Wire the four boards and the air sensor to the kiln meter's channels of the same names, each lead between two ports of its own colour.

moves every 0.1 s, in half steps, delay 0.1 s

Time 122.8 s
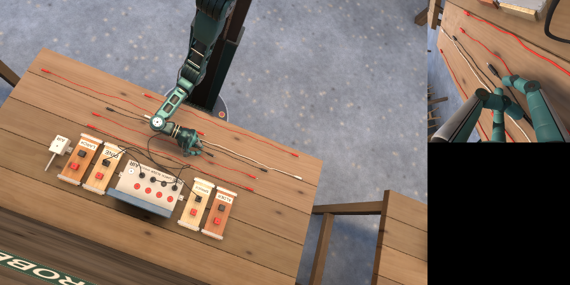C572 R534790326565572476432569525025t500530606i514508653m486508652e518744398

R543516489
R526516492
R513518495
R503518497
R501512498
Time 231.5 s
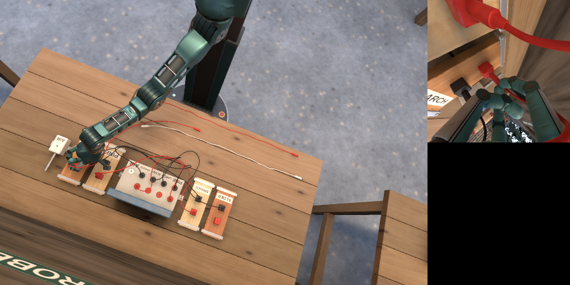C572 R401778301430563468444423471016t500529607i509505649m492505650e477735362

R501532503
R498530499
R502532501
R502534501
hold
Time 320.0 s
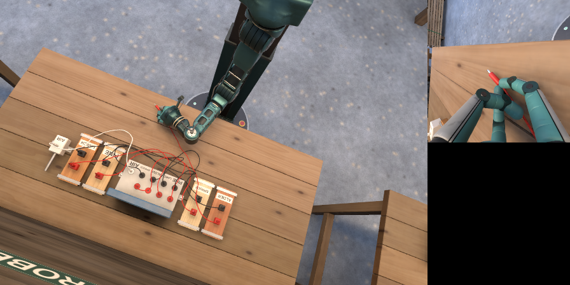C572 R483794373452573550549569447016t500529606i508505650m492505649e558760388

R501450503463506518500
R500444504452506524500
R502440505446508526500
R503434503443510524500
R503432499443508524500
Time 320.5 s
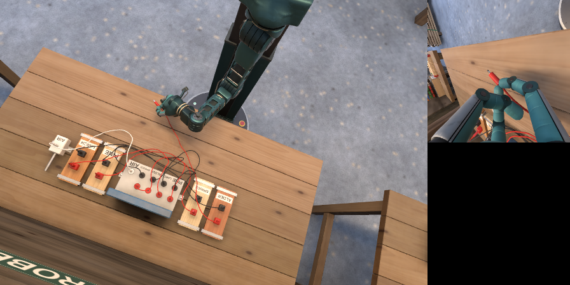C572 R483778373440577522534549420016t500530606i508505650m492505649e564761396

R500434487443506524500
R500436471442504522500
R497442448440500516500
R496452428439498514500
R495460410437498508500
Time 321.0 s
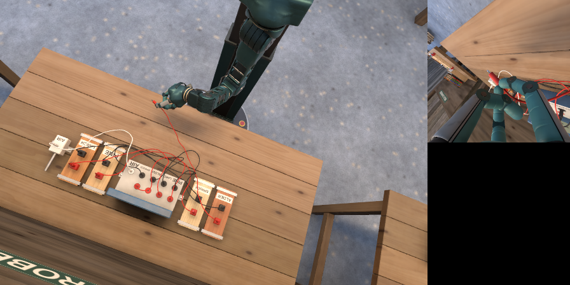C572 R483761364426566484525504403016t500529606i508505650m492505649e564761397

R496468399437498502500
R495472392438498496500
R493474385438498491500
R493474380439500485500
R494474378439502479500
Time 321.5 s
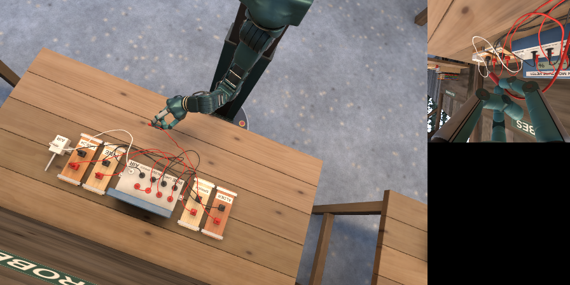C572 R481752335427547451525451417016t500530606i508505650m492505649e556760386

R493472376444504474500
R494472374450506470500
R493472371457506465500
R493474371463506461500
R493486371473508457500
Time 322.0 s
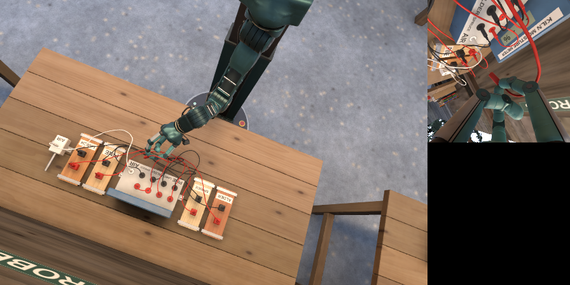C572 R479745301435538435502415448016t500529606i508505650m492505649e544751367

R492508378483510455500
R494554416498512453500
R498596457508514453500
R497606488511510467500
R498590499
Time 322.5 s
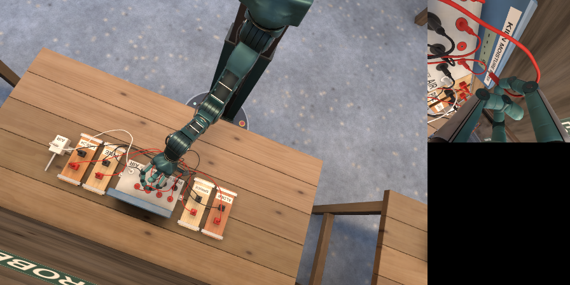C572 R478758278446558439462419456016t500530606i508505650m492505649e535741354

R501568503502500496500
R502546501
R500522500
R499508502
hold
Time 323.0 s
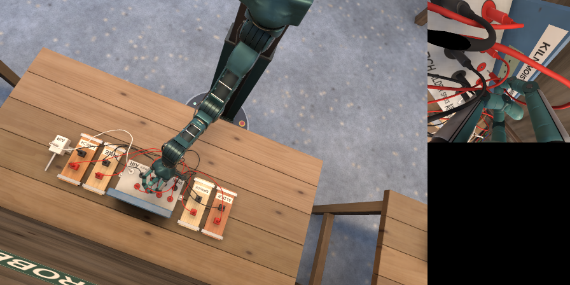C572 R478771278447561440459420455016t500529606i508505650m492505649e537743356

hold
R500508500507500499500
R500514500512500497500
R500512500511500496500
R500508500
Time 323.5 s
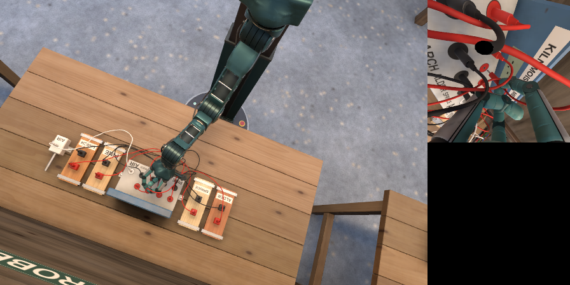C572 R478773279448564444458424451016t500530606i508505650m492505649e536742354

R500508500
R501510503
R501512503
R500512500
hold
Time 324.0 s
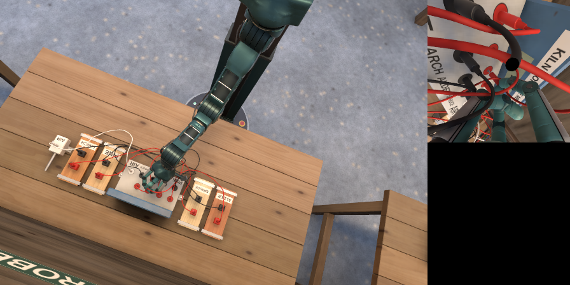C572 R478775279449565444458424450016t500530606i508505650m492505649e536742355

hold
hold
hold
hold
hold
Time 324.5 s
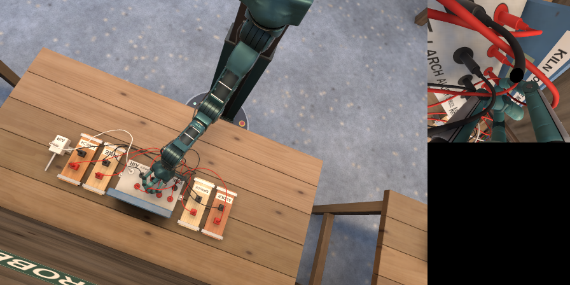C572 R478775279449565444458424450016t500530605i508505650m492505649e536742355

R500506500
R500510500
R500514500
R499518502
R499518502
R499522502
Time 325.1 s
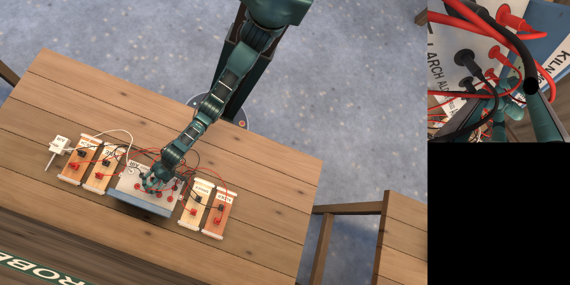C572 R478776279448564444458424451016t500530605i508505650m492505649e536742355

R500524500
R501528503
R501532503
R500532500
R500532500
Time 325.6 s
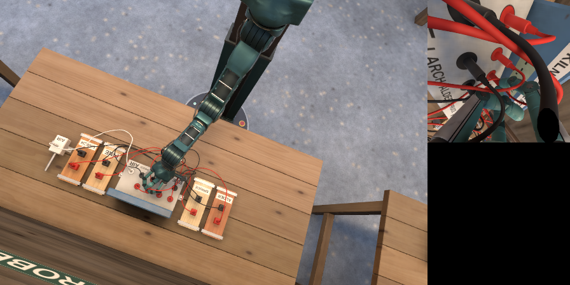C572 R478778279448564443459423451017t500530605i508505649m492505649e537743356

R501534503
hold
hold
Rt500499499i508504499m493504499
Ri509505499m491505499
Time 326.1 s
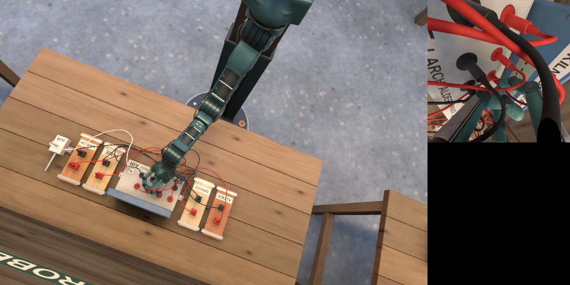C572 R478779279448563443459423452018t500530605i509505649m491505649e537743356

Ri509505499m491505499
R495508496t500500501i509505500m490506500
Ri503502502m496502502
Rt500500502i501500503m500500503
Rt500500502i498499503
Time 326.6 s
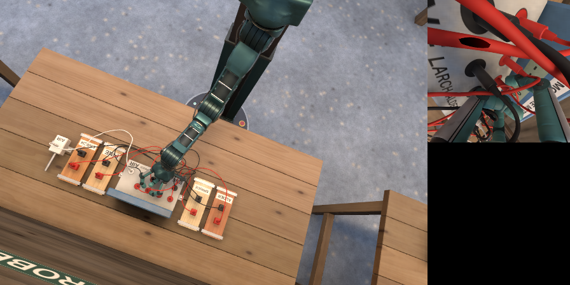C572 R478782279449565444458424450034t500529605i519511649m480512649e537743356

R502500496i498499502m503498502
Ri498499502m502499502
hold
hold
hold
R507488510
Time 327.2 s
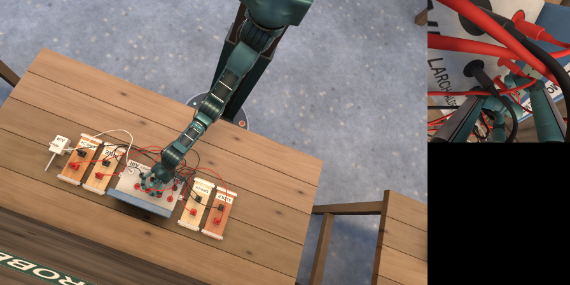C572 R478782279449565444458424450030t500529607i518510653m483510652e537743356

R516472518
R526450530497500503500
R535434538493498506500
R542422548482492511500
R543422555472488518500
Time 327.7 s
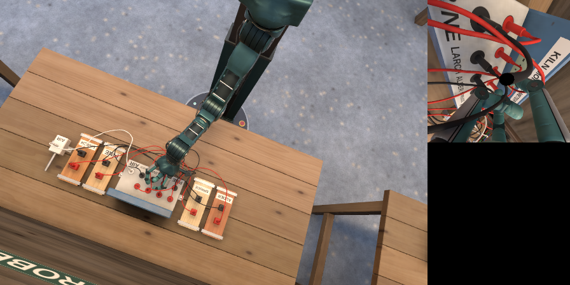C572 R485770286448562441460421453030t500529607i517510652m483510652e542749363

R533440572474488519500
R520464586483492514500
R507492587492498507500
R499512574497502503500
R496516553500504500500
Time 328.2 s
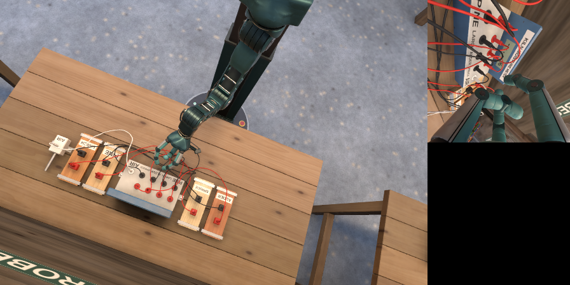C572 R491760306446545429473411464029t500529607i517510652m483510652e551758382

R496512533
R497508516
hold
hold
R500500500
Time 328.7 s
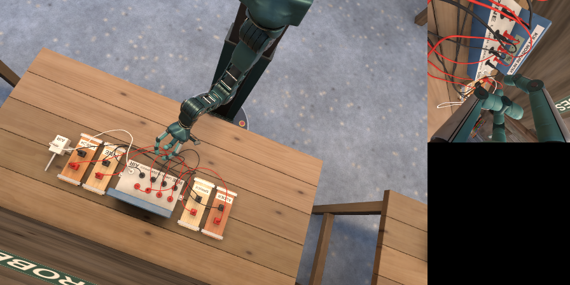C572 R490762312445545430472411464029t500529607i517510652m483510652e553759385

Rt500496511i510506500m489506500
Rt500483528i513507501m487508501
Rt500479531i521512505m479512505
Rt500481520i521512503m479512503
Rt500478514i521512501m479512501
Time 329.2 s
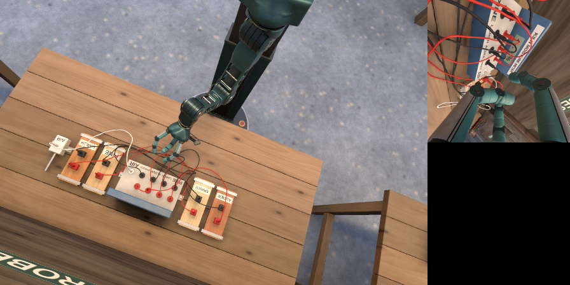C572 R490762312445545430472411464040t500516632i529517654m470517654e553759385

Rt500469517i521512499m479512499
Rt500468516i521512498m480512498
Rt500462513i516509498m484509498
Rt500460507i513507498m487507498
Rt500461501i510506498m490506498
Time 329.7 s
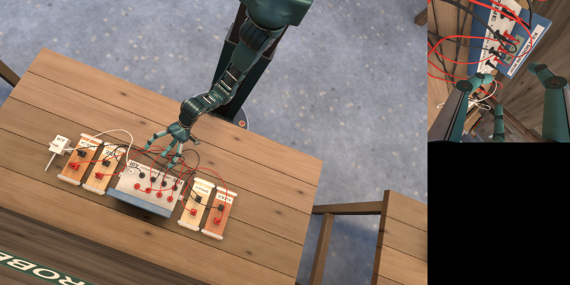C572 R490762312445545430472411464096t500472657i561535655m439535655e553759385

Rt500468496i508505498m492505498
Rt500468492i506503499
Rt500477493m497502499
Rt500487496
Rt500498499
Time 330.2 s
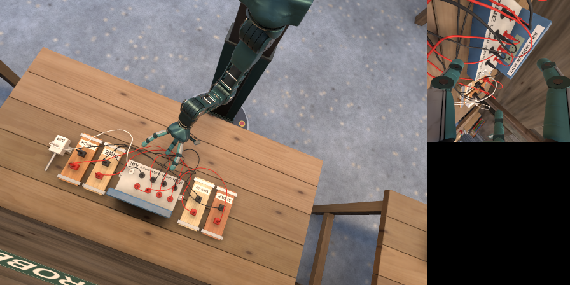C572 R490762312445545430472411464148t500415653i573542653m428542653e553759385

Rt500502500
hold
hold
hold
hold
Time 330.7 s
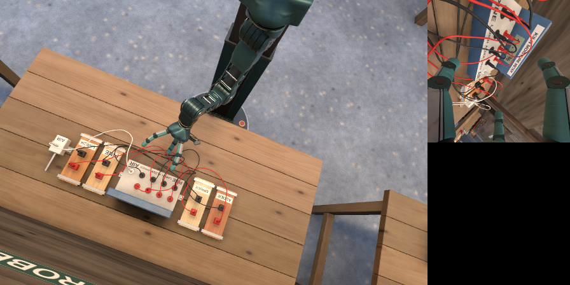C572 R490762312445545430472411464148t500416653i573542653m427542652e553759385

hold
hold
hold
hold
hold
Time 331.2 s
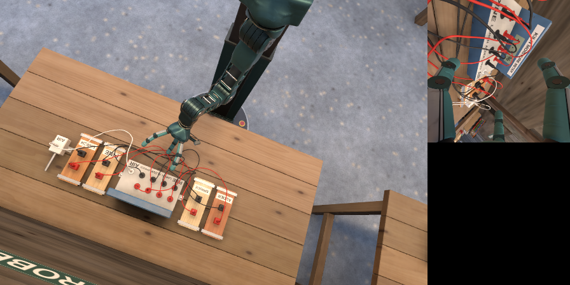C572 R490762312445545430472411464148t500416653i573542653m427542652e553759385

done
